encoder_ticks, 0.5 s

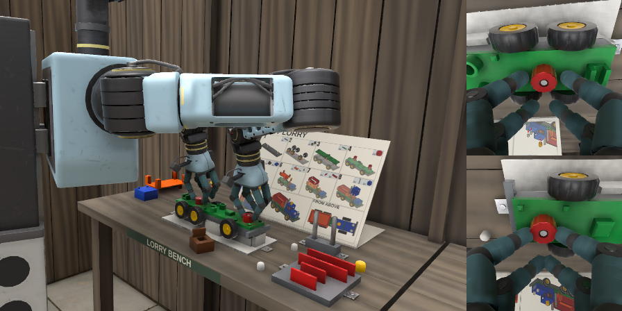R joints 95 30 -106 115 -104 71 159, 425 -46 80, 20 6 -98, -32 95 0, 19, tips 18 -18 130, 19 17 130, -19 5 130, -19 -4 130. L joints 89 46 -102 133 -112 84 -167, 366 127 80, 20 5 -98, -23 97 0, 33, tips 19 25 131, 19 -24 131, -19 -13 130, -19 14 130. Torso joints 651. Base. Camera -83 -817 389, 49 85 -18, 87 -49 4
3125,2394,841,3354,865,2858,3857,19,18,-18,130,19,17,130,-19,5,130,-19,-4,130,3058,2571,885,3562,779,2999,145,33,19,25,131,19,-24,131,-19,-13,130,-19,14,130,651,0,0,2048

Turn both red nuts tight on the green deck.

3125,2393,842,3352,866,2861,3861,4,19,4,119,18,-20,106,-19,-31,102,-19,31,102,3058,2568,891,3561,786,3009,176,34,19,25,131,19,-25,131,-19,-25,131,-19,25,131,651,0,0,2048
